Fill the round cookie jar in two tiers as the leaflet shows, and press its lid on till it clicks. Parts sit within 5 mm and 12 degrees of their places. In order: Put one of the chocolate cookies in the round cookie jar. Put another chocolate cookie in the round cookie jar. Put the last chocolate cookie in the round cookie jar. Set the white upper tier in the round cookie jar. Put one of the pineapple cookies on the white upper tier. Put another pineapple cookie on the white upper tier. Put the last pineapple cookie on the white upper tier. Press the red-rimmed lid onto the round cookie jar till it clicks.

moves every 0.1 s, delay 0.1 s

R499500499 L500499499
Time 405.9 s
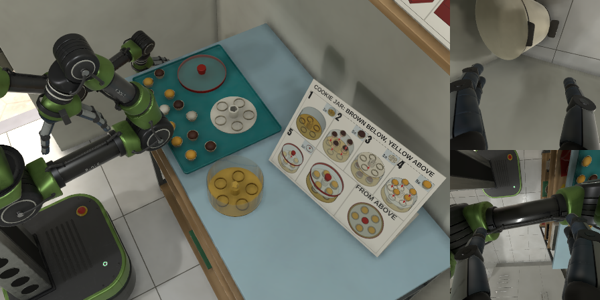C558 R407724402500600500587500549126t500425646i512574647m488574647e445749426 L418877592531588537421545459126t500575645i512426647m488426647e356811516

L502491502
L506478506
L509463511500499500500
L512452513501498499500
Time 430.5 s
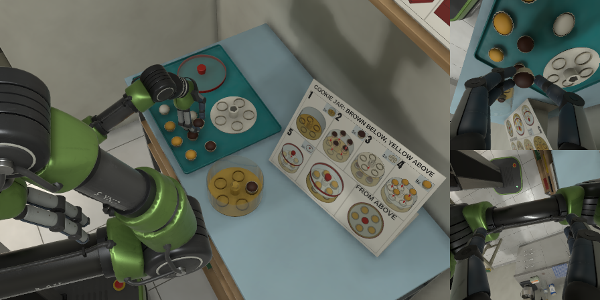C558 R433636303500600500599500516126t500425646i512574647m488574647e477662313 L477779450524596486550500586029t500523645i512478646m488476646e380747404

L538491431499529499500
L538493431499529499500
L538494431499528499500
L537496431499526500500
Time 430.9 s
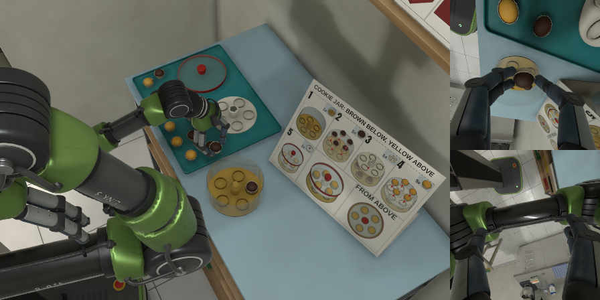C558 R433636303500600500599500516126t500425646i512574647m488574647e477662313 L491776426518596479576500565029t500523645i512478646m488476646e387746404

L534498436499521500500
L531500442499515500500
L524504455500509499500
L517507467
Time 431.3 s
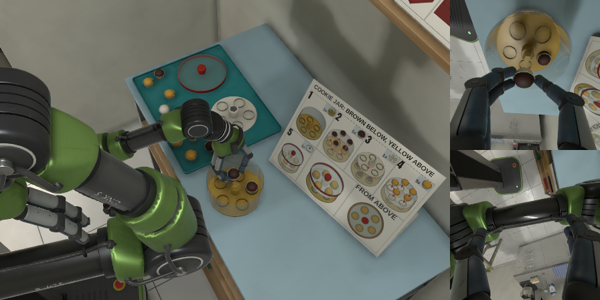C558 R433636303500600500599500516126t500425646i512574647m488574647e477662313 L503776404511596475591501542029t500523645i512478646m488476646e397743402

L509507481
Lt500496499i500502499m500504499
hold
hold
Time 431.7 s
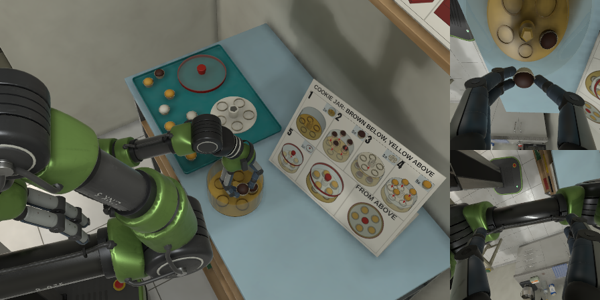C558 R433636303500600500599500516126t500425646i512574647m488574647e477662313 L508778395511596475592500539029t500523645i512478646m488476646e401742400

Li500503500
hold
hold
hold
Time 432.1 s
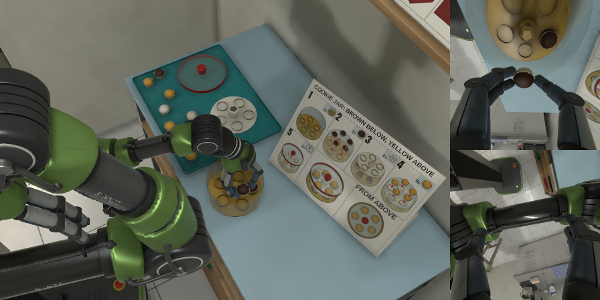C558 R433636303500600500599500516126t500425646i512574647m488574647e477662313 L508778395511596474592500539030t500523645i512477646m488476646e401742400

L499499501
hold
hold
hold
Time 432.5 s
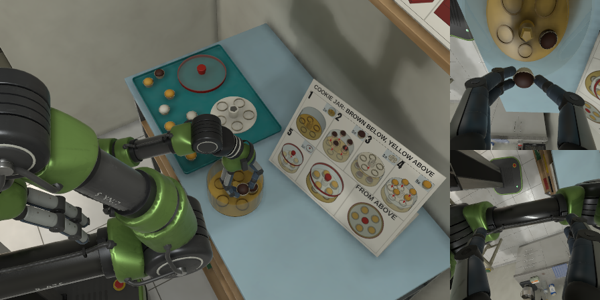C558 R433636303500600500599500516126t500425646i512574647m488574647e477662313 L508778396511596474592500539030t500523645i512477647m488476646e401742400

L498513500
L498528501
L498539501
L499539501
L499534500
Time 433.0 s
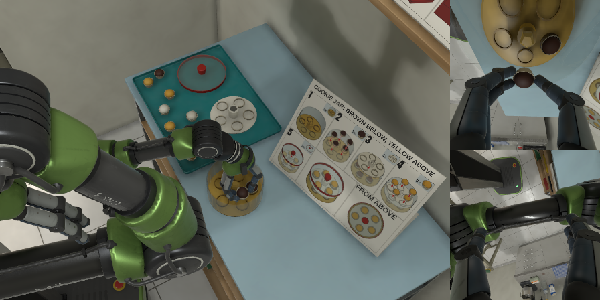C558 R433636303500600500599500516126t500425646i512574647m488574647e477662313 L508786396511596474592500539030t500523645i512477647m488476646e399742400

L499528500
L499520500
L499514500t500497499i500502499m500503499
L499508500t500499500i500501500m500501500
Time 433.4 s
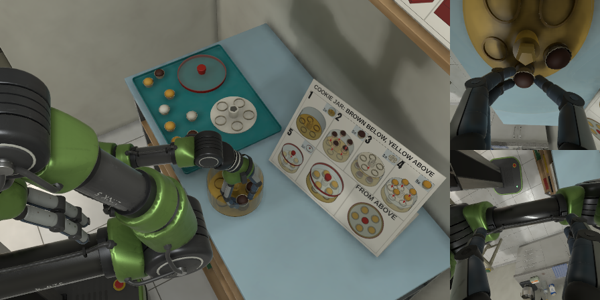C558 R433636303500600500599500516126t500425646i512574647m488574647e477662313 L508797396511596474592500539030t500523645i512477647m488476646e399743400

Lt500501500i500499500m500499500
L499501500t500502500i500498500m500498500
Lt500503500i500496500m500497500
Lt500503500m500497500
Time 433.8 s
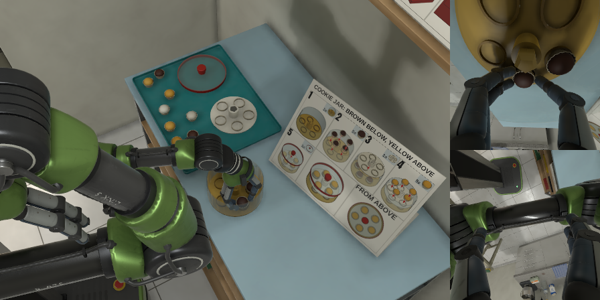C558 R433636303500600500599500516126t500425646i512574647m488574647e477662313 L508799396511596474592500539033t500525645i512476647m488474647e399743400

Lt500503500i500497500m500498500
Li500498500
L499497500
L499486500
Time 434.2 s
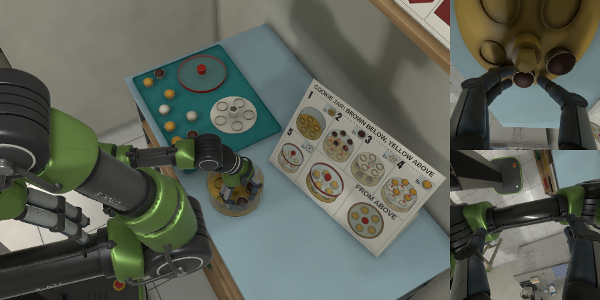C558 R433636303500600500599500516126t500425646i512574647m488574647e477662313 L508799396511596474592500539039t500529645i512473647m488472647e399743400

L499472500
L499456500
L498446502
L493442512503498502500
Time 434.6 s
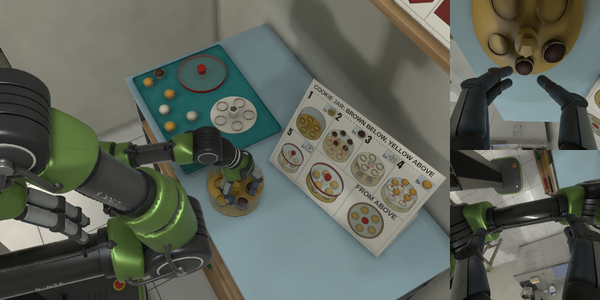C558 R433636303500600500599500516126t500425646i512574647m488574647e477662313 L508789396511596474592499539040t500529645i512472647m488472647e399743400

L487445525508494504500
L479462542514490507500
L473482555518487509500
L470497564520485512500
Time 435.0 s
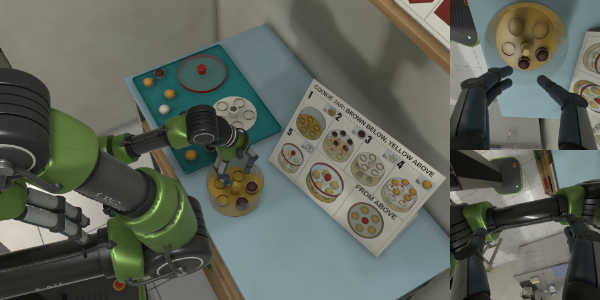C558 R433636303500600500599500516126t500425646i512574647m488574647e477662313 L503772406508599485589499546040t500529645i512472647m488472647e400742400

L469505566520485513500
L470512565520485514500
L471519562519485514500
L475527554516487513500
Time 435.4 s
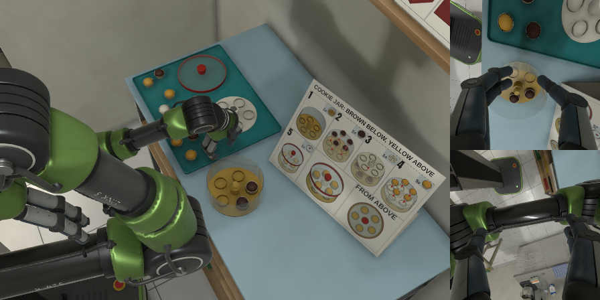C558 R433636303500600500599500516126t500425646i512574647m488574647e477662313 L492775428494600508579500561040t500529645i512472647m488472647e399742402

L479532545513490510500
L485533531508494507500
L491530518
L495520508502499501500
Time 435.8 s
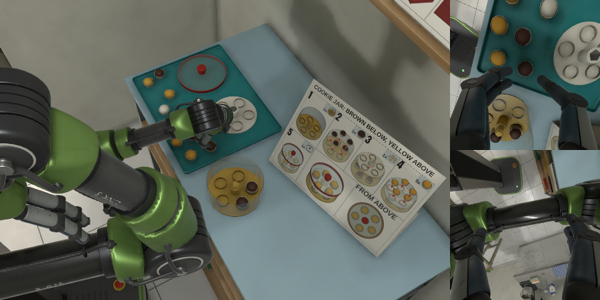C558 R433636303500600500599500516126t500425646i512574647m488574647e477662313 L485785443481596519572501569040t500529645i512472647m488472647e399742404

L497510503
hold
hold
hold
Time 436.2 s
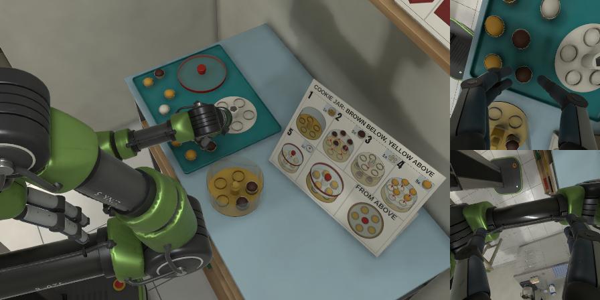C558 R433636303500600500599500516126t500425646i512574647m488574647e477662313 L485789445480596520572500570040t500529645i512472647m488472647e398743404

L499510499
L499520499
L499524499
L499521499
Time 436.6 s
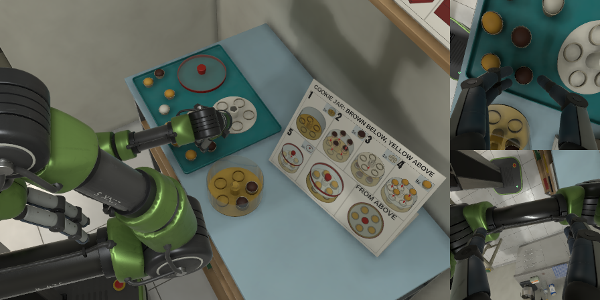C558 R433636303500600500599500516126t500425646i512574647m488574647e477662313 L485793444480596520572500570040t500529645i512472647m488472647e398743404

L500515499
L499510499t500496500i500504500m500504500
L499506500t500495500i500505500m500505500
Lt500495500i500505500m500505500
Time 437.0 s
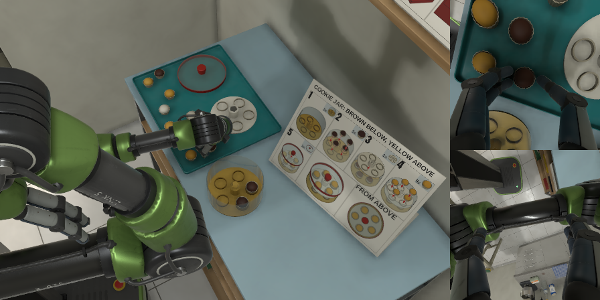C558 R433636303500600500599500516126t500425646i512574647m488574647e477662313 L485799444480596520572500570036t500527645i512474647m488473647e398743404

L499501500t500496500i500505500m500505500
Lt500498499i500502499m500501499
Lt500495498i500505498m500503499
Lt500494498
Li500506499m500503500
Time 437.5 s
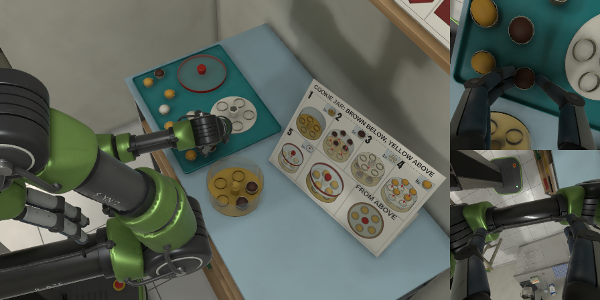C558 R433636303500600500599500516126t500425646i512574647m488574647e477662313 L485799444480596520572500570031t500524645i512476647m488477646e398743404

hold
Lm500504500
L499498500
L499487500
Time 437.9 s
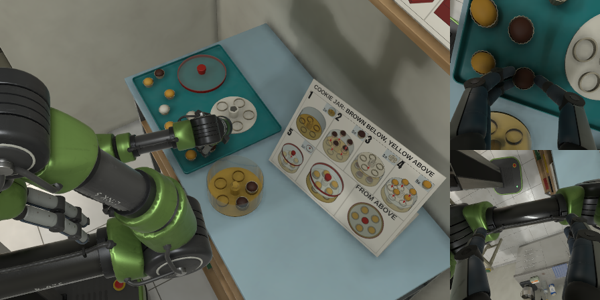C558 R433636303500600500599500516126t500425646i512574647m488574647e477662313 L485799444480596520572500570030t500523645i512476647m488477646e398743404

L499473500m500503499
L500457497500498500500t500497500i500505499m500502500
L501446492500496500500
L504441480500491500500t500496499m500502499
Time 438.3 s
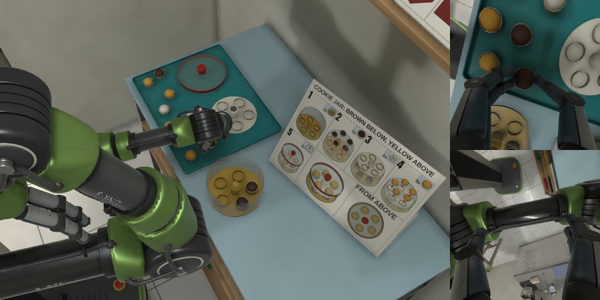C558 R433636303500600500599500516126t500425646i512574647m488574647e477662313 L485792444480596520571500570030t500524645i512476647m488477646e398743404

L507442467500488500500t500495499
L511456451500485500500t500494498i500505498m500503499
L514473441500485501500i500506498
L514493439500486501500t500494498m500504499
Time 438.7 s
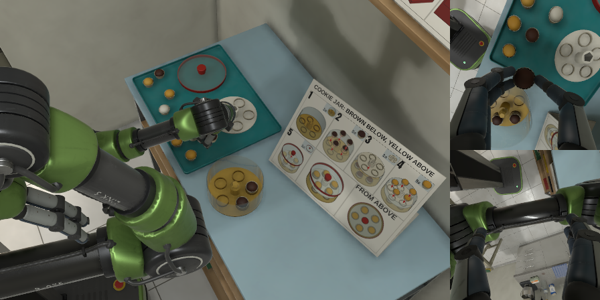C558 R433636303500600500599500516126t500425646i512574647m488574647e477662313 L487773434479596518562499578030t500524645i512476647m488477646e404740402

L512507445500489501500i500507498
L508518461500492500500t500496500i500505499m500502500
L504522477
L501518490t500496499
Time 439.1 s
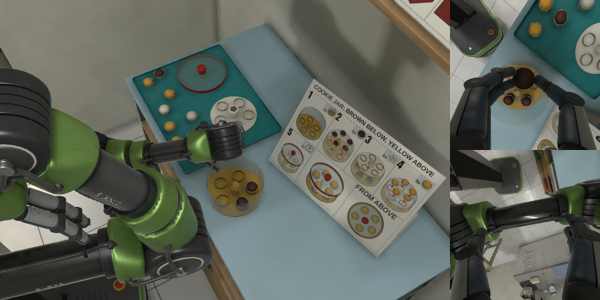C558 R433636303500600500599500516126t500425646i512574647m488574647e477662313 L492773415475596515550500586029t500523645i512476647m488477646e412737396

hold
hold
hold
hold
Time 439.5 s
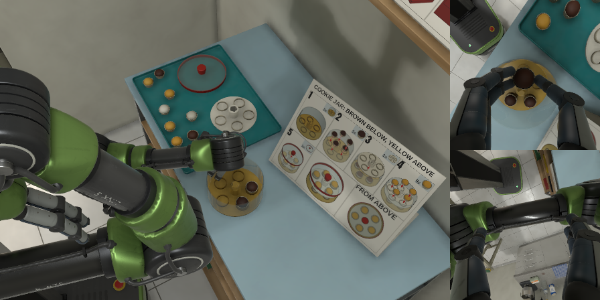C558 R433636303500600500599500516126t500425646i512574647m488574647e477662313 L493778413475596514549500587030t500523645i512476647m488477647e412737395

L499513500
L499527500
L499538500
L499539500
L499535500
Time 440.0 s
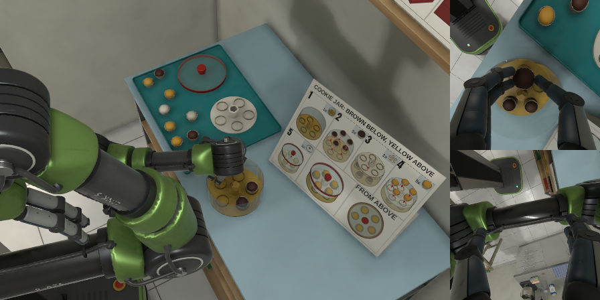C558 R433636303500600500599500516126t500425646i512574647m488574647e477662313 L493786413475596514549500587030t500523645i512476647m488477647e411737395

L499529500t500495499i500506499m500504499
L499520500t500496499m500503499
L499513500t500497499i500505499
L499507500t500499500i500501500m500501500
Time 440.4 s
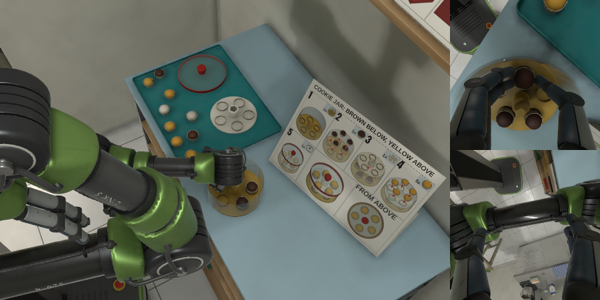C558 R433636303500600500599500516126t500425646i512574647m488574647e477662313 L493797413475596514549500587029t500523645i512476647m488477647e411737395

L499504500t500501500i500499500m500499500
Lt500502500i500497500m500497500
Lt500503500i500496500m500496500
Lt500503500m500496500
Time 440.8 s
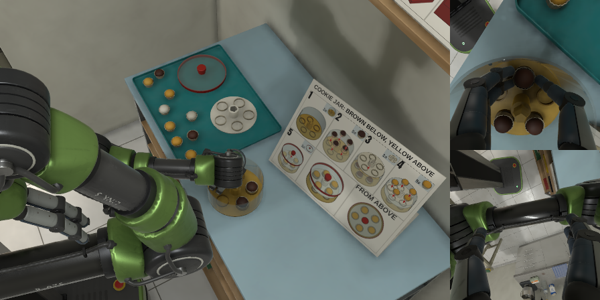C558 R433636303500600500599500516126t500425646i512574647m488574647e477662313 L493799413475596514549500587033t500525645i512475647m488476647e412737395

Lt500503500
hold
L499497500
L499486500
L499472500
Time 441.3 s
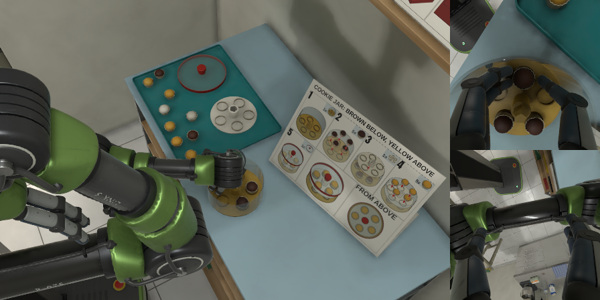C558 R433636303500600500599500516126t500425646i512574647m488574647e477662313 L493799413476596514549500587039t500529645i512472647m488472647e411737395

L499455500
L497445502500499500500
L493446513501493499500
L487455526502485497500
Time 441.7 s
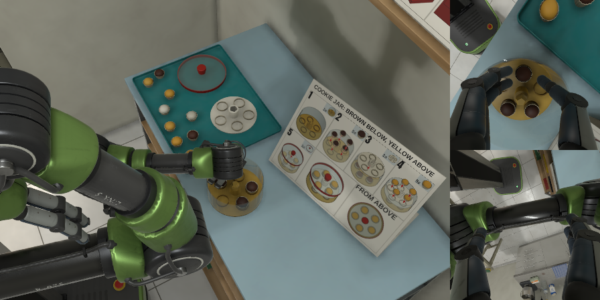C558 R433636303500600500599500516126t500425646i512574647m488574647e477662313 L493786413476596514549500587040t500529645i512472647m488472647e411737395

L480471541504477494500
L474485551505471492500
L470495557506469491500
L468499558506468491500
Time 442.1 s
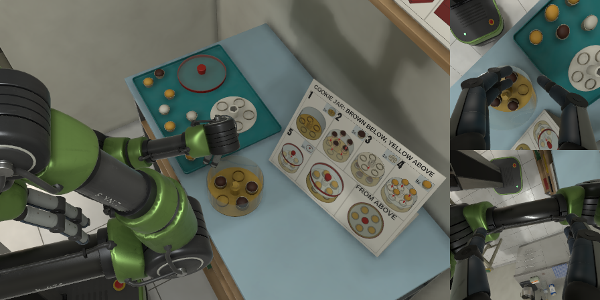C558 R433636303500600500599500516126t500425646i512574647m488574647e477662313 L487774425479597512527494596040t500529645i512472647m488472647e409738399

L468501559506468491500
L468503560506467491500
L469504563506467491500
L468506565506467491500
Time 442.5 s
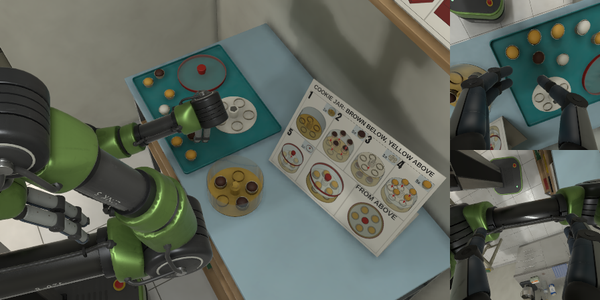C558 R433636303500600500599500516126t500425646i512574647m488574647e477662313 L476774445486598511488487598040t500529645i512472647m488472647e403741405

L467507566506468491500
L465507567507468491500
L465506566507468491500
L465506565507468491500
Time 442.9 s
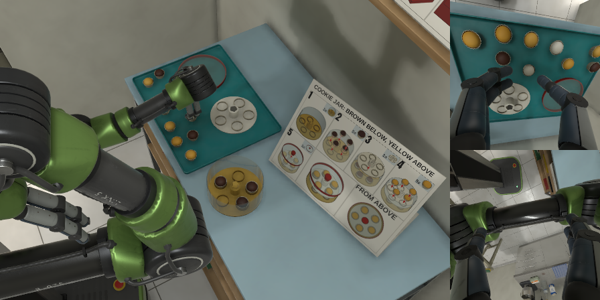C558 R433636303500600500599500516126t500425646i512574647m488574647e477662313 L465777468492599513449484585040t500529645i512472647m488472647e400741412

L467506563507468491500
L469506562507468491500
L472505560507468490500
L473505558506468490500
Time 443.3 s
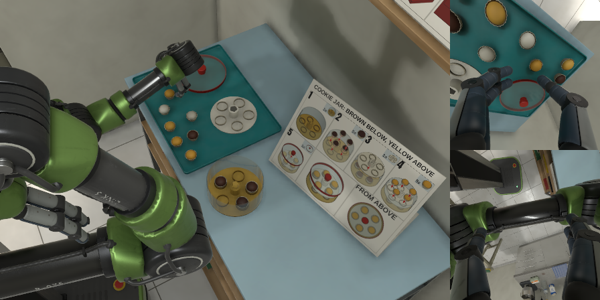C558 R433636303500600500599500516126t500425646i512574647m488574647e477662313 L454779491496598519419486557040t500529645i512472647m488472647e400739421

L474505554505469490500
L474505550505472491500
L476507543505475492500
L478509535504479493500
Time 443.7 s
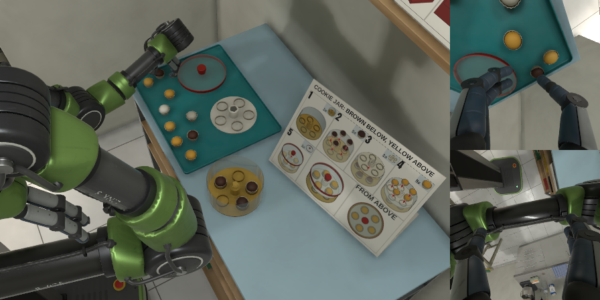C558 R433636303500600500599500516126t500425646i512574647m488574647e477662313 L444782511500597524403494523040t500529645i512472647m488472647e401735432

L484515523503485495500
L489520513
L495516505501496499500
hold
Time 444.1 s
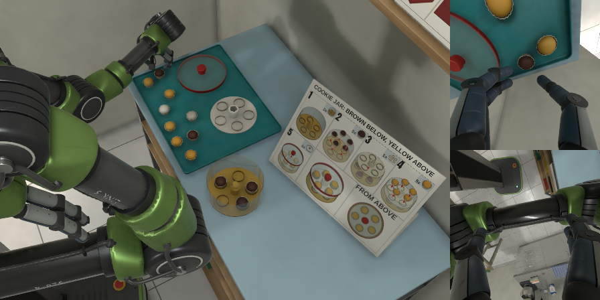C558 R433636303500600500599500516126t500425646i512574647m488574647e477662312 L438787521501596528400500503040t500529645i512472647m488472647e400733438

L499502499
hold
hold
hold
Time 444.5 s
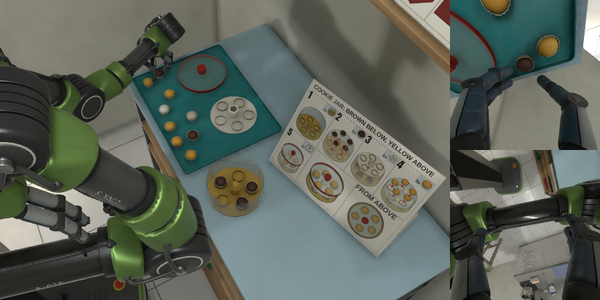C558 R433636303500600500599500516126t500425646i512574647m488574647e477662312 L438789521501596528400500501040t500529645i512472647m488472647e400733438

hold
L500498498
hold
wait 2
L499509499500497500500
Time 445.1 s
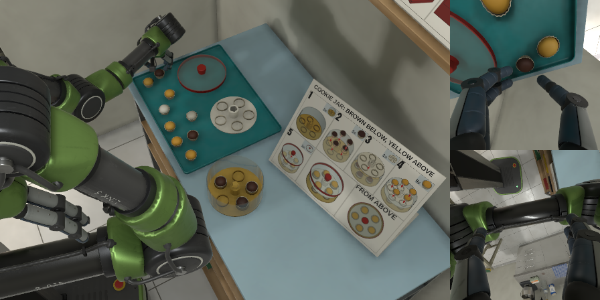C558 R433636303500600500599500516126t500425646i512574647m488574647e477662313 L438789521501596528400500501040t500529645i512472647m488472647e401733438

L499518499500495500500
L499523499
L499520499
L499514499
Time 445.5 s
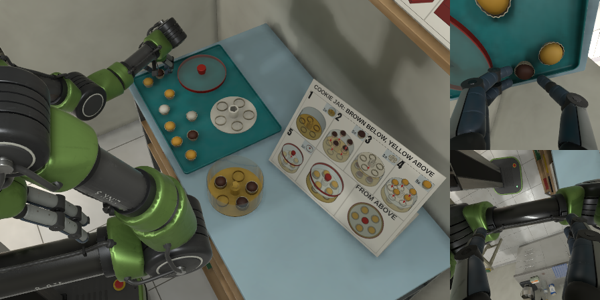C558 R433636303500600500599500516126t500425646i512574647m488574647e477662313 L438795521499596528400500497040t500529645i512472647m488472647e401732439

L499509499t500496500i500505499m500504500
L499505499t500495500i500506499m500505500
Lt500495500i500506500m500505500
Lt500498500i500501500m500501500
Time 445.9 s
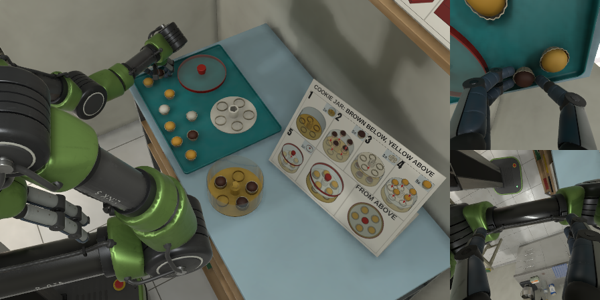C558 R433636303500600500599500516126t500425646i512574647m488574647e477662312 L438799521499596528400500497033t500525645i512476646m488475647e402731440

Lt500497499i500501499m500502499
Lt500495499i500503499m500504499
Lt500495498
Lt500495499i500504500m500505499
Lt500495499i500504499m500506499
hold
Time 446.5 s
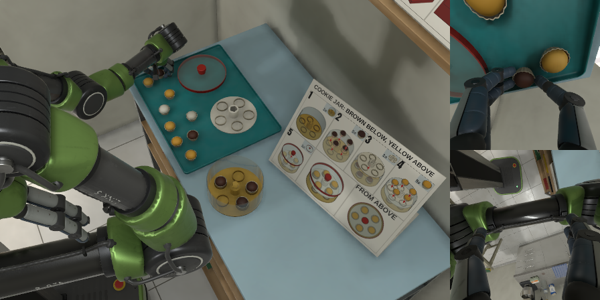C558 R433636303500600500599500516126t500425646i512574647m488574647e477662313 L438799521499596528400500497030t500524645i512477646m488476646e402731440

L499497499500499500500t500494499i500504499
L500486498t500494498
L505474498501498499500
L520473493503494495500
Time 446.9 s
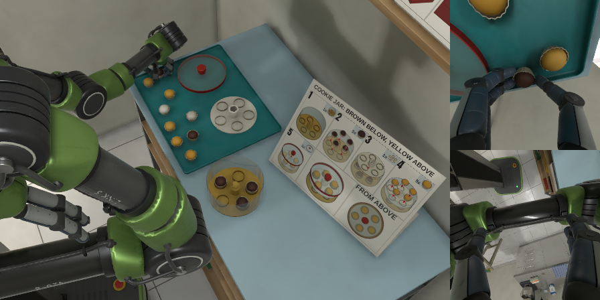C558 R433636303500600500599500516126t500425646i512574647m488574647e477662313 L438797521499596528400500496030t500523645i512477646m488476647e402731440

L537479488505488491500
L552488482506481487500
L560494476506476485500
L560498471505472484500
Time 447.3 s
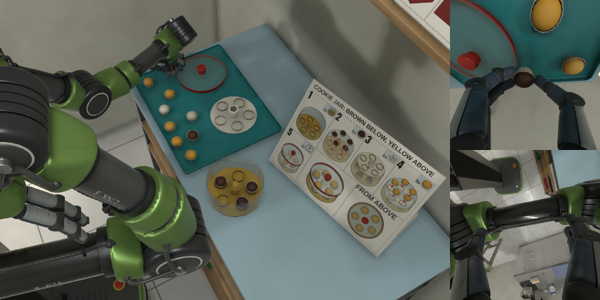C558 R433636303500600500599500516126t500425646i512574647m488574647e477662312 L452791517505594534403512481029t500523645i512477646m488476647e406730439

L556500466504470485500
L548501463502468486500
L541501461500468487500
L534502460498467488500
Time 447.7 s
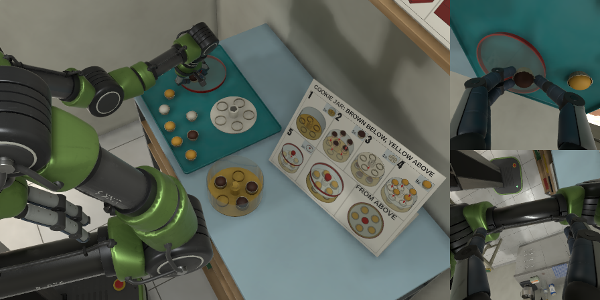C558 R433636303500600500599500516126t500425646i512574647m488574647e477662313 L471791506507591541419529449029t500523645i512477646m488476647e414726438

L529502459497466489500
L525500456495466491500
L521498454494466493500
L519495451492466495500
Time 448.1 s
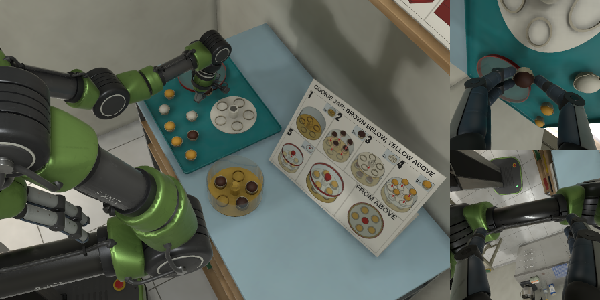C558 R433636303500600500599500516126t500425646i512574647m488574647e477661313 L482792492501592540450535421029t500523645i512477646m488476647e419724435

L517492448490466496500
L516488444489467497500
L515484439487468499500
L514480435486468500500
